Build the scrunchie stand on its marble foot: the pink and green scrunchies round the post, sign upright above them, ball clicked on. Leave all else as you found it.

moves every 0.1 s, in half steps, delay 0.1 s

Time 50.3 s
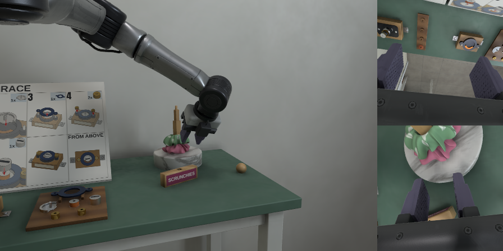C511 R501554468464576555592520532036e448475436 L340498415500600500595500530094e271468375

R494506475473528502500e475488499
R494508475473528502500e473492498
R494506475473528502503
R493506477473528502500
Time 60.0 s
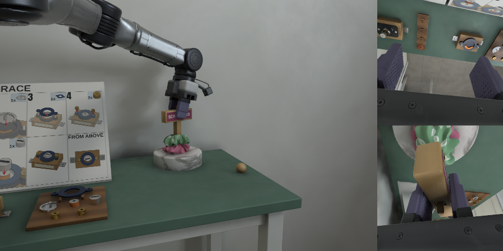C511 R491541486481597483567500425031e447475436 L340498415500600500595500530094e271468375

hold
hold
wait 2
R500488500
R500472500500500500503
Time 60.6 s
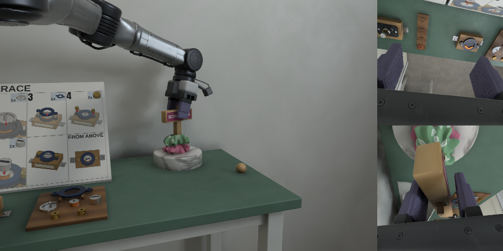C511 R491540486481597483567500425040e446475436 L340498415500600500595500530094e271468375

R507448497
R516434493502500497504
R536442482503500495500
R557466471506500494500
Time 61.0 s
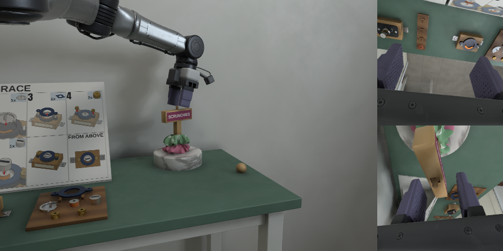C511 R493529486482597484567500425044e445469436 L340498415500600500595500530094e271468375

R577502460507502492500
R586532458508500491503
R583556459508500491500
R579566461507500492500
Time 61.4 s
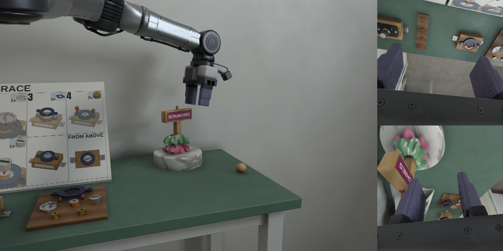C511 R509531478487599489567500425047e449467436 L340498415500600500596500530094e271468375

R576572462507500492500
R574574462508500491500
R570578465508500491500
R566580467508500491500
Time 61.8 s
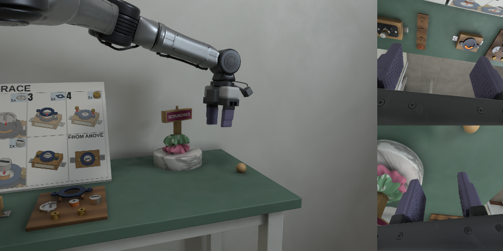C511 R523544470492599493566500425047e458475436 L340498415500600500595500530094e270468375

R562580470508500491500
R553576473507500492500
R538560483506500494500
R522540490
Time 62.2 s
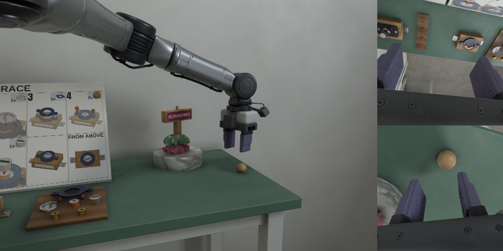C511 R537563463498600499566500425047e466486434 L340498415500600500595500530094e271468375

R509520496502500497500
hold
hold
hold
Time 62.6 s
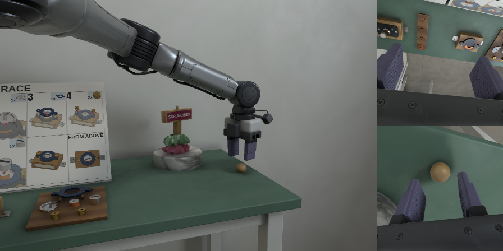C511 R538566463500600500567500425047e469489433 L340498415500600500595500530094e271468375

R500508500
R500520500
R500532500
R500540500
R500540500
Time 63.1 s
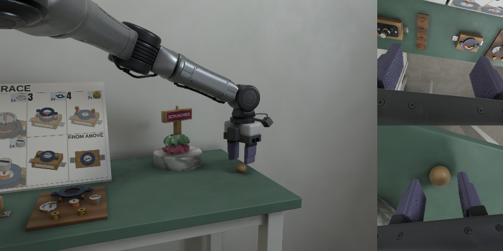C511 R539570463500600500566500425047e470492432 L340498415500600500595500530094e271468375

R500532500
R500522500
R499512502
R500506500
